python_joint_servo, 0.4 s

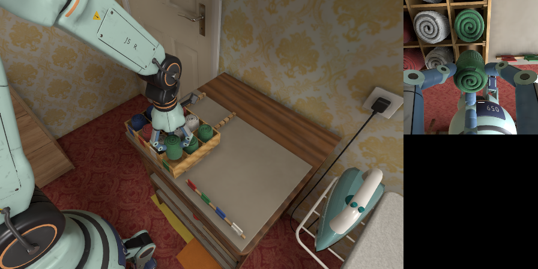R joints -19 6 129 -4 37 134, 321 114 156, 0 0 -100, -38 -92 0, 47, tips 0 -32 146, 27 15 146, -27 15 146. Torso joints 262. Base. Camera 169 -284 684, 35 54 -77, 83 -56 -1
arm.servo_j([-0.329, 0.107, 2.246, -0.071, 0.648, 2.344])
arm.gripper.move(0.047)
arm.move_thumb(0.000, -0.032, 0.146)
arm.move_index(0.027, 0.015, 0.146)
arm.move_middle(-0.027, 0.015, 0.146)
torso.move(0.262)
base.move(0.000, 0.000, 0.000)

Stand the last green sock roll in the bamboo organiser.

arm.servo_j([-0.329, 0.122, 2.250, -0.075, 0.631, 2.347])
arm.gripper.move(0.031)
arm.move_thumb(0.000, -0.016, 0.140)
arm.move_index(0.007, 0.004, 0.137)
arm.move_middle(-0.007, 0.004, 0.137)
